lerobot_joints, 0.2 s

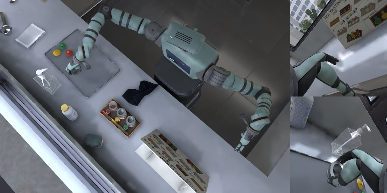R joints 79 91 -65 97 89 -79 86, 585 -449 95, 0 0 -100, 86 -51 0, 46, tips 13 10 104, 17 68 106, 3 70 106. L joints -35 57 80 124 117 -109 48, 253 562 145, 0 0 -100, -94 -34 0, 81, tips 13 10 103, 18 -89 104, 3 -89 105. Torso joints 171. Base. Camera 781 306 1479, -26 -22 -94, -68 73 2
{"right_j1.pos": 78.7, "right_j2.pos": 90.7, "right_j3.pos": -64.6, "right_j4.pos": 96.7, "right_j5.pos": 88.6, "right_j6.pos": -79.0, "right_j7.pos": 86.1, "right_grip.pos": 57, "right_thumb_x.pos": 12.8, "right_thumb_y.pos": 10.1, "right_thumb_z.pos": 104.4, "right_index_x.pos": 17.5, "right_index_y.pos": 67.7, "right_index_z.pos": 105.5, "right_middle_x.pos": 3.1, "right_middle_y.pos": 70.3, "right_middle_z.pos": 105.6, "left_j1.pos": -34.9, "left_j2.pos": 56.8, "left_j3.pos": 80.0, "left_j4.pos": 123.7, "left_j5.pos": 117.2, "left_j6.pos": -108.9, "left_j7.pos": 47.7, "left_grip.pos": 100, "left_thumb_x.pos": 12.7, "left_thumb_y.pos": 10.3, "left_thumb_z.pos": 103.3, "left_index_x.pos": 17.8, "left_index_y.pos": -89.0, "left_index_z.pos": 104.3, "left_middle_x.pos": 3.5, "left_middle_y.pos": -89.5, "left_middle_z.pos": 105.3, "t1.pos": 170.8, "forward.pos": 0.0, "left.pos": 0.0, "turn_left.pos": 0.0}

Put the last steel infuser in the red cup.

{"right_j1.pos": 83.2, "right_j2.pos": 87.4, "right_j3.pos": -67.0, "right_j4.pos": 101.9, "right_j5.pos": 89.3, "right_j6.pos": -86.1, "right_j7.pos": 95.6, "right_grip.pos": 40, "right_thumb_x.pos": 13.8, "right_thumb_y.pos": 20.9, "right_thumb_z.pos": 103.4, "right_index_x.pos": 17.1, "right_index_y.pos": 60.5, "right_index_z.pos": 105.0, "right_middle_x.pos": 3.4, "right_middle_y.pos": 65.2, "right_middle_z.pos": 105.0, "left_j1.pos": -34.7, "left_j2.pos": 56.6, "left_j3.pos": 79.5, "left_j4.pos": 123.7, "left_j5.pos": 116.8, "left_j6.pos": -108.8, "left_j7.pos": 47.6, "left_grip.pos": 100, "left_thumb_x.pos": 12.7, "left_thumb_y.pos": 10.3, "left_thumb_z.pos": 103.3, "left_index_x.pos": 17.8, "left_index_y.pos": -89.0, "left_index_z.pos": 104.3, "left_middle_x.pos": 3.5, "left_middle_y.pos": -89.5, "left_middle_z.pos": 105.3, "t1.pos": 172.6, "forward.pos": 0.0, "left.pos": 0.1, "turn_left.pos": 0.0}
